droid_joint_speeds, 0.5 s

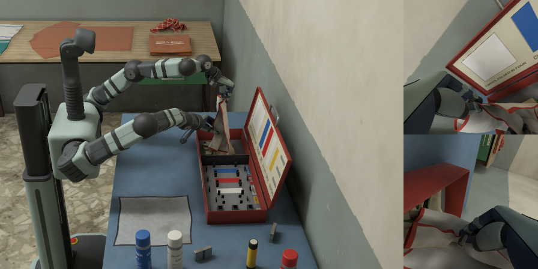R joints 126 7 57 91 17 14 -105, 607 101 108, 82 0 -57, 3 100 4, 0, tips 12 32 106, 20 41 105, 5 41 106, -10 36 101. L joints 140 -13 20 43 52 -52 -10, 643 109 250, 4 1 -100, -94 -34 -4, 0, tips 9 -31 105, 19 -37 104, 3 -41 107, -11 -38 102. Torso joints 556. Base. Camera 382 -1614 1132, 8 85 -52, 100 -8 3

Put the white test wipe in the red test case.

[-0.03, -0.03, -0.03, -0.11, -0.05, -0.06, -0.05, 1.00, 0.000, 0.000, 0.000, 0.000, 0.000, 0.000, 0.000, 0.000, 0.000, 0.000, 0.000, 0.000, 0.00, 0.00, 0.00, 0.00, 0.00, 0.00, 0.00, 1.00, 0.000, 0.000, 0.000, 0.000, 0.000, 0.000, 0.000, 0.000, 0.000, 0.000, 0.000, 0.000, 0.000, 0.000, 0.000, 0.000]
